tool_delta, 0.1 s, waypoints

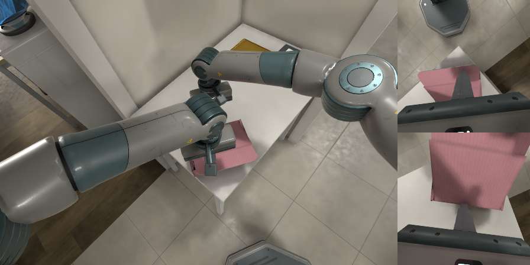R -8 650 390, 3 99 -14, -97 0 -24, 0. L -23 576 206, 0 100 0, -97 0 -24, 0. Base. Camera 1539, -9 88 47, 99 10 0

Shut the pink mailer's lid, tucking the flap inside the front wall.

R500500504500499500500 L521485560500500500500 B500500500
